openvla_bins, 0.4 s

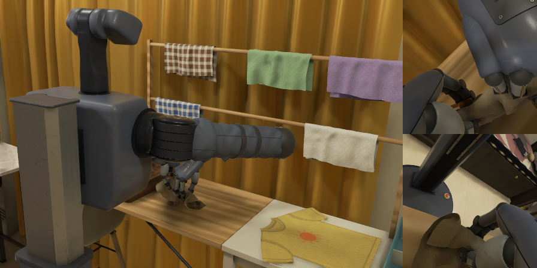R -52 215 1376, -7 91 40, -80 19 -57, 3, tips 16 41 123, 23 57 125, 6 61 126, -10 43 56, -22 42 51. L -108 191 1450, 8 97 22, -80 19 -57, 11, tips 16 -37 123, 24 -63 125, 6 -64 125, -10 -43 56, -22 -42 51. Base. Camera 680, 4 -96 -28

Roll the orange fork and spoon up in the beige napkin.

147 150 112 130 91 118 0 128 128 128 128 128 128 128 127 128 128 128 128 128 128 128 137 151 103 129 92 117 1 128 128 128 128 128 128 128 128 128 128 128 128 128 128 128 128 128 128
